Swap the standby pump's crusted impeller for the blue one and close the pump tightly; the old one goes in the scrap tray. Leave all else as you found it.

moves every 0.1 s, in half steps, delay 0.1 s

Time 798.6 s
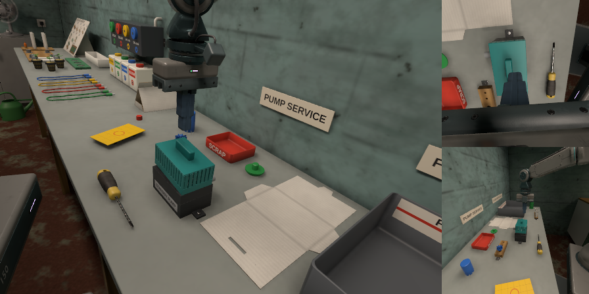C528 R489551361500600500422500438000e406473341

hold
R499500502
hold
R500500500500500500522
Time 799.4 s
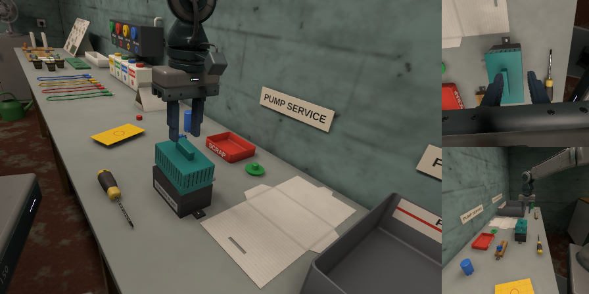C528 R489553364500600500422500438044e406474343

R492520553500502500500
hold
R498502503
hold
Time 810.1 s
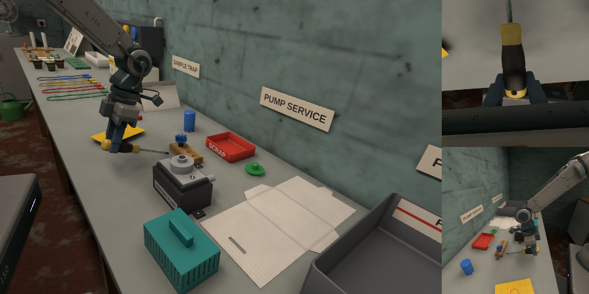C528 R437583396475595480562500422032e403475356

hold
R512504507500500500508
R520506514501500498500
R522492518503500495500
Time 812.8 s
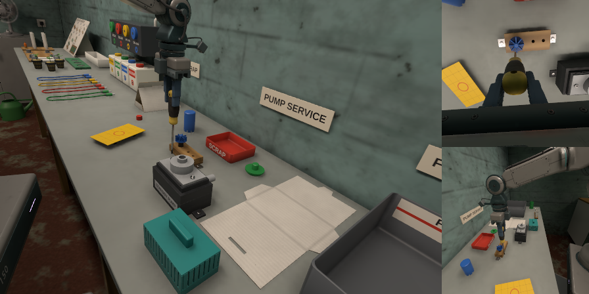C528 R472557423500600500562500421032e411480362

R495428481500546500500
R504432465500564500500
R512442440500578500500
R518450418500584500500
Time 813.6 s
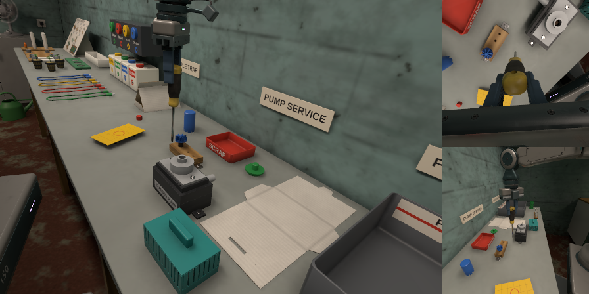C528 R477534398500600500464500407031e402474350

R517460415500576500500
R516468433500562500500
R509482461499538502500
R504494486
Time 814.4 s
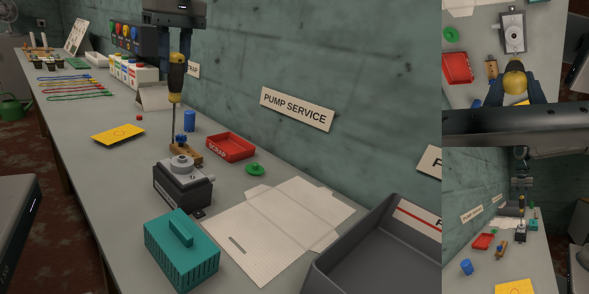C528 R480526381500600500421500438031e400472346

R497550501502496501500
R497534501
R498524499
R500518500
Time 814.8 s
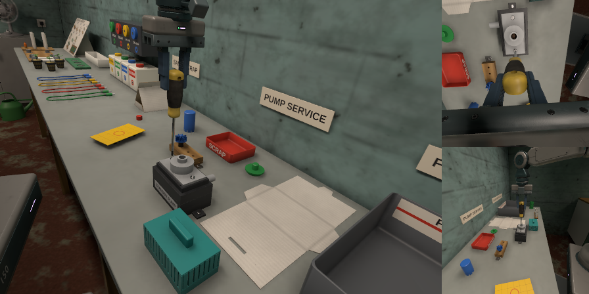C528 R480536382499600501422500437031e400472346

R500512500
hold
hold
R502490501500494500500
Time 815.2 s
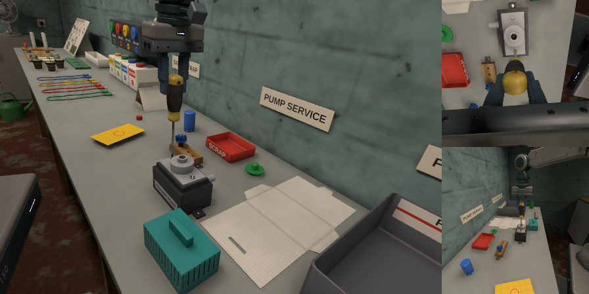C528 R480537381500600501422500437031e400472346

R502474501500480500500
R500460500500446500500
R498462499500414500500
R501470498500398500500
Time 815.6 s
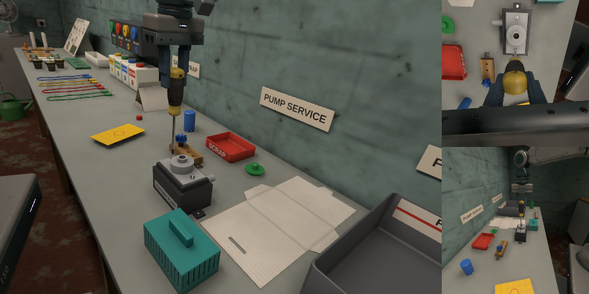C528 R480531382499600501443500418031e400472345

R501480498500392500500
R500486500500392500500
R499488502500392500500
R500490500500400500500
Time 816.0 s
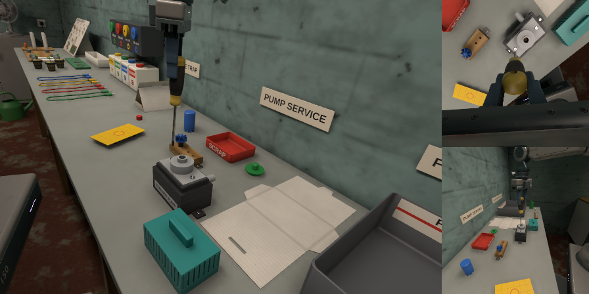C528 R480527382499600500517500401031e401473345

R500494500500414500500
R501496498500450500500
R500498500500482500500
hold
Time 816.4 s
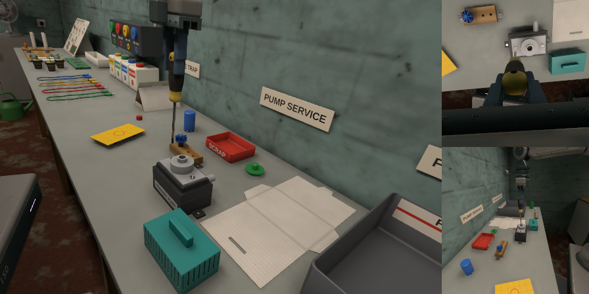C528 R480526381499600500562500422031e401473345

hold
R500526500
R498548499
R498548499
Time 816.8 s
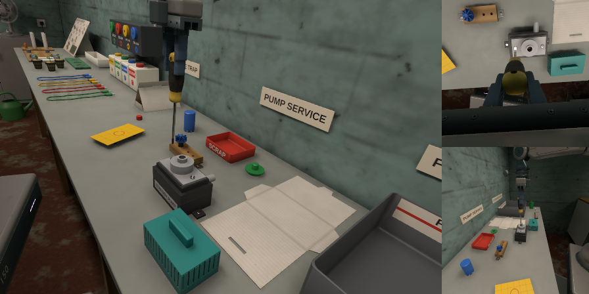C528 R480530382499600500562500422031e401473345

R498534499
R500524500
R502518501
R500512500
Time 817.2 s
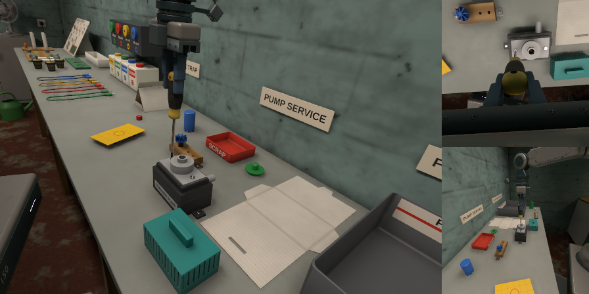C528 R480537382499600500562500422031e401472345

hold
hold
hold
R500508500500450500500
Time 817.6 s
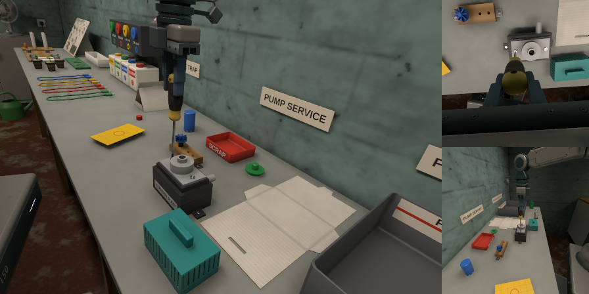C528 R480537382499600500562500422031e401472345

R500510500500402500500
R500510500500382500500
R502510501499380502500
R502510501499378502500
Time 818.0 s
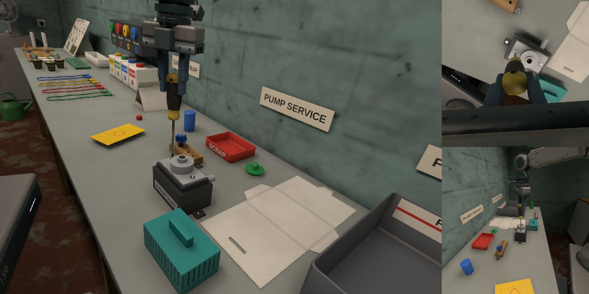C528 R480537382500600499599500488031e401472344

R500510500500378500500
R500510500500380500500
R500510500500380500500
R502510501499380502500
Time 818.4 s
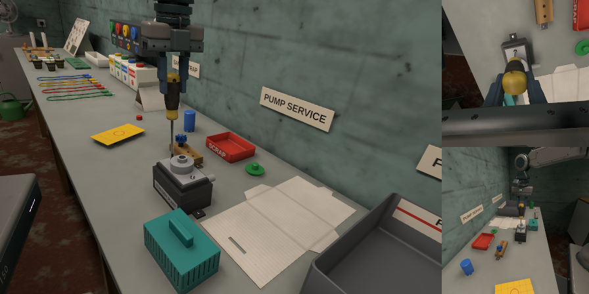C528 R480537382501600500573500569031e401472343

R500510500500378500500
R500510500500378500500
R500510500500388500500
R502510501499428502500
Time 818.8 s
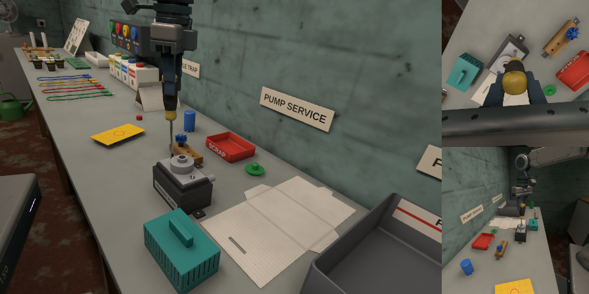C528 R480537382501600500496500600031e401472342

R502510501499472502500
hold
hold
R501504498
R501496498500508500500
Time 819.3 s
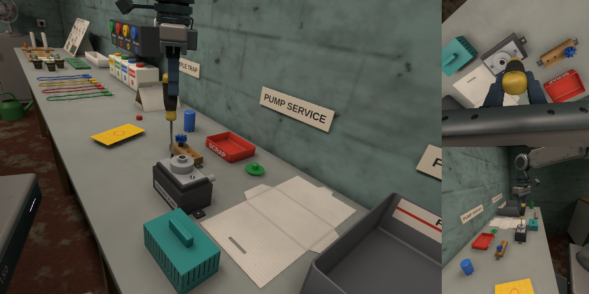C528 R480537382501600500483500599031e401472342

R501494498500546500500
R500494500500590500500
R500498500500612500500
R500500500500616500500
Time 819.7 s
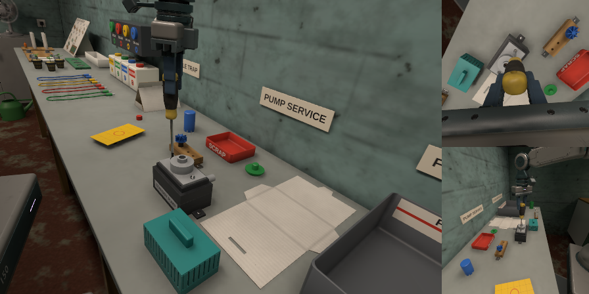C528 R480536382501600500537500593031e401472342

R500500500500616500500
R500500500500616500500
R500500500499616502500
R500498500499616502500
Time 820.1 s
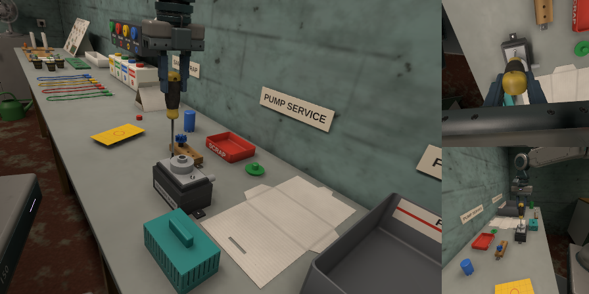C528 R480536382500600499594500533031e401472343

R500498500500616500500
R498500499500618500500
R498500499500618500500
R500500500499616502500
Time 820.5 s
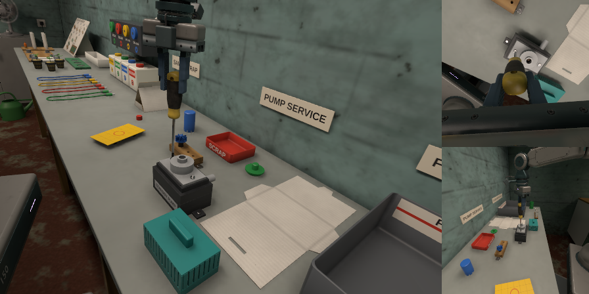C528 R480536381500600499587500450031e401472344

R500500500499616502500
R500500500500616500500
R500500500500616500500
R500500500500616500500
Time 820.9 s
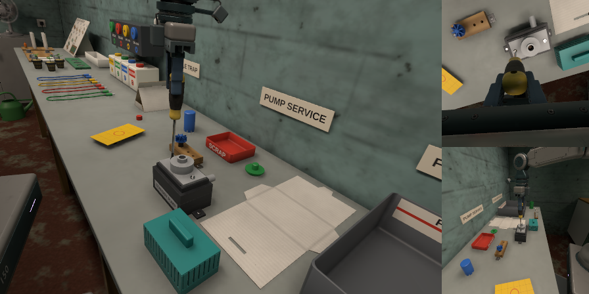C528 R480536382499600500520500402031e401473345

R500500500500618500500
R500500500500618500500
R500498500500616500500
R500500500500616500500e494500510
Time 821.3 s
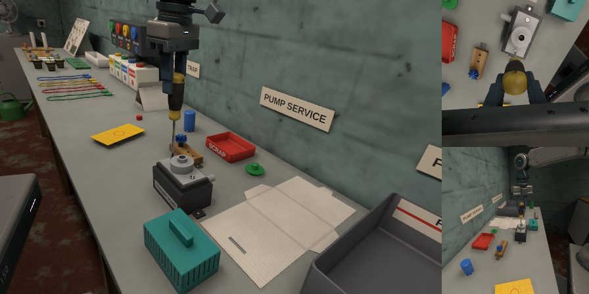C528 R480536382499600501439500421031e400472345

R500500500500616500500
R499500502500608500500
R501504498500570500500
R501508498500518500500
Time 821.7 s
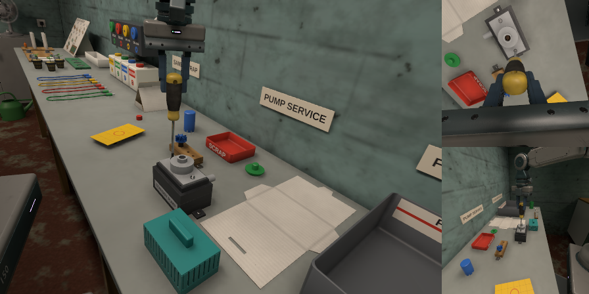C528 R480537382500600501402500481031e399472347

R500506500500456500500
R500504500500410500500
R500504500500388500500
R500504500500382500500
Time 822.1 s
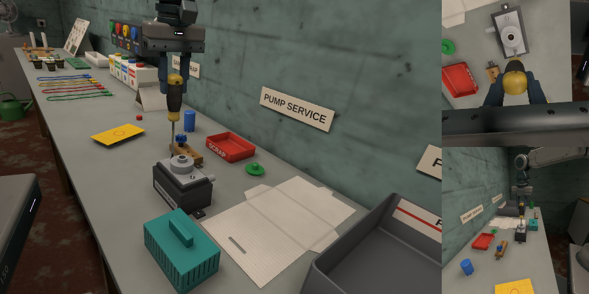C528 R480537382500600501424500435031e400472346

R500504500500380500500
R500504500500380500500
R500504500500380500500
R500504500500380500500
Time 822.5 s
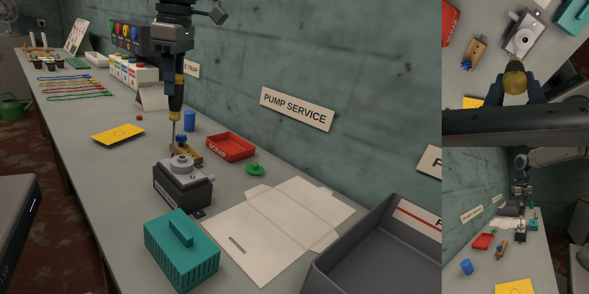C528 R480537382499600500500500400031e400472345

R500504500500380500500
R500504500500382500500
R500504500500382500500
R500504500500380500500
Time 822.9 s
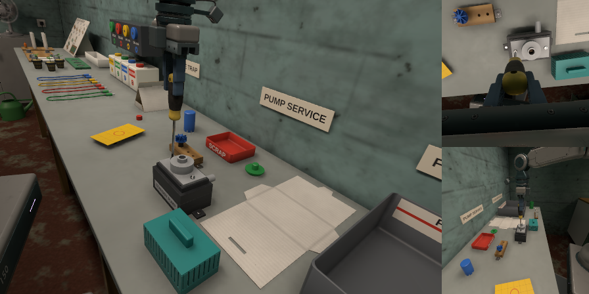C528 R480537382500600500575500434031e401472344

R500504500500380500500
R502504501500380500500
R502504501500380500500
R500504500500382500500
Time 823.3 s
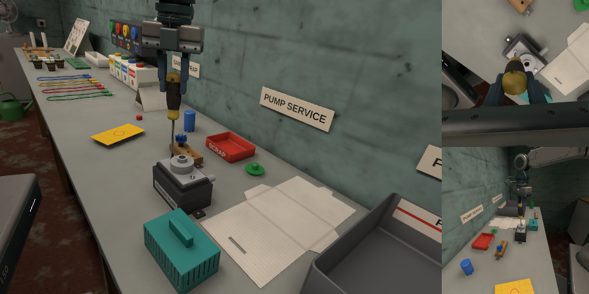C528 R480537382500600499599500514031e401472344

R500504500500382500500
R500504500500380500500
R500504500500380500500
R500504500500380500500
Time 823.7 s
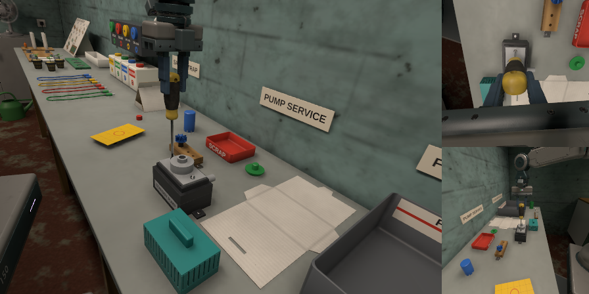C528 R480537382501600500554500584031e401472343

R500504500500380500500
R500504500500388500500
R500504500500428500500
hold
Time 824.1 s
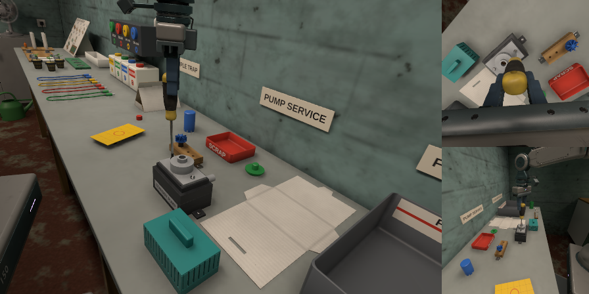C528 R480537382501600500485500599031e401472342

hold
hold
R501500498
R501496498500506500500
R500494500500546500500
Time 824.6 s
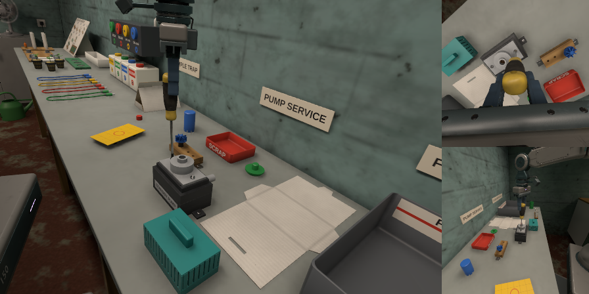C528 R480536382501600500485500599031e401472342

R500496500500590500500
R500498500500612500500
R500500500500616500500
R500500500500616500500
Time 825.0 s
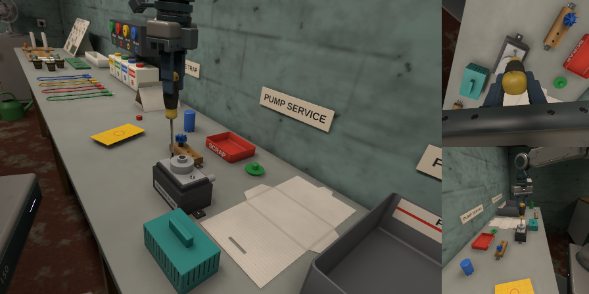C528 R480536382501600500556500583031e401472342

R500500500499616502500
R501500498499616502500
R500500500500616500500
R500498500500616500500
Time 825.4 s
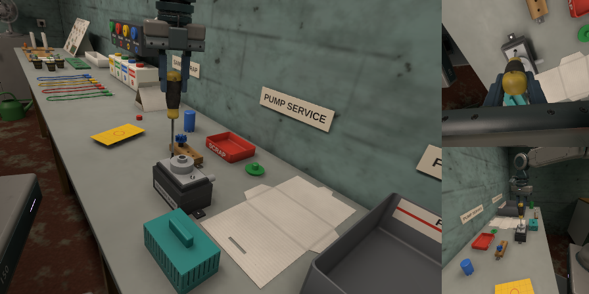C528 R480536382500600499599500513031e401472343

R500498500500616500500
R500500500499618502500
R497500501499616502500
R500500500500616500500
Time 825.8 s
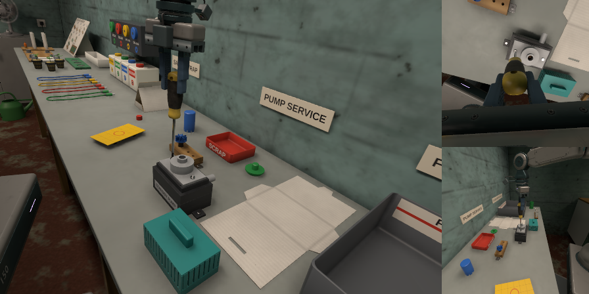C528 R480536382499600499575500433031e401473344

R500500500500616500500
R500500500500618500500
R500500500500618500500
R500500500500616500500
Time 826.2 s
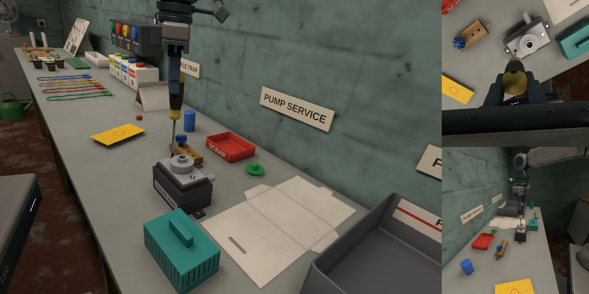C528 R480536382499600500498500400031e401473345

R498498499500616500500
R500498500500616500500
R500500500500616500500
R500500500500616500500
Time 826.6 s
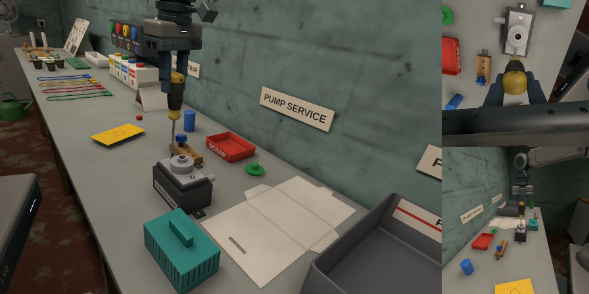C528 R480536382499600501424500435031e400472345

R501500498500610500500
R500502500500570500500
R500508500500518500500
R500506500500456500500
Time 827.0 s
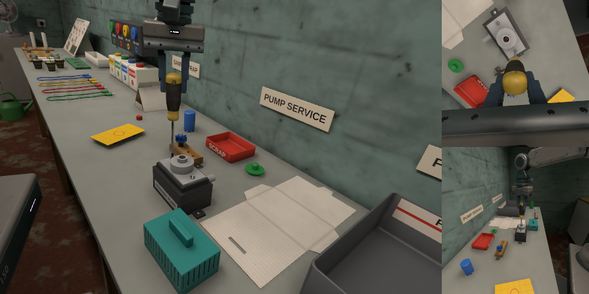C528 R480537382500600501402500481031e400472346

R500504500500410500500
R500504500500388500500
R500504500500382500500
R500504500500380500500
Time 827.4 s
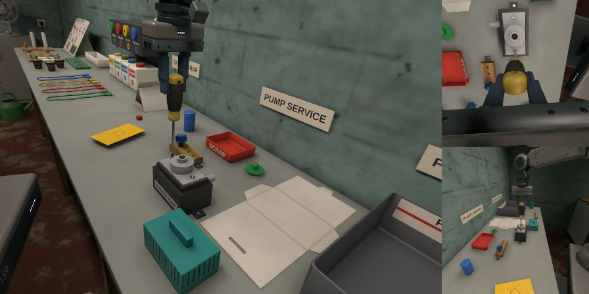C528 R480537382500600501440501420031e400472345

R502504501500380500500
R500504500500382500500
R500504500500382500500
R500504500500380500500
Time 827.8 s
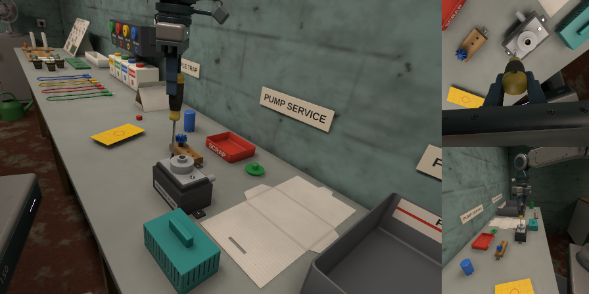C528 R480537382499600500521500402031e401472344

R500504500500380500500
R500504500500382500500
R500504500500382500500
R502504501500380500500
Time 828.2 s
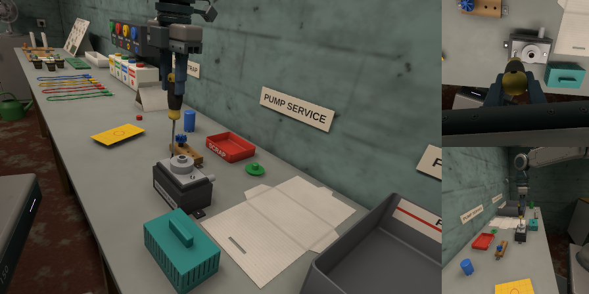C528 R480537382500600500588500452031e401472344

R502504501500380500500
R501504498500382500500
R500504500500382500500
R500504500500380500500
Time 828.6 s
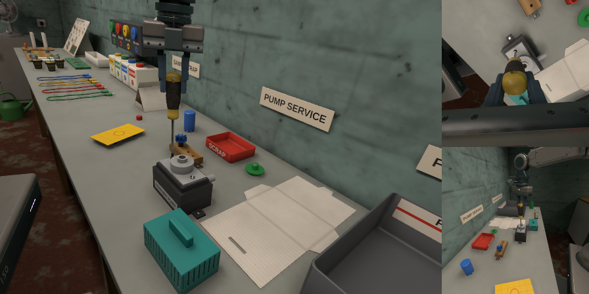C528 R480536382500600500594500534031e401472343

R500504500500380500500
R500504500500382500500
R500504500500382500500
R502504501500380500500e498500503
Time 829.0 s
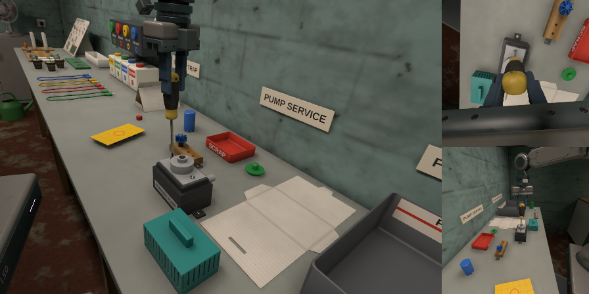C528 R480536382501600500535500594031e401472342

R500504500500388500500
R500504500500428500500
R500504500500472500500
hold
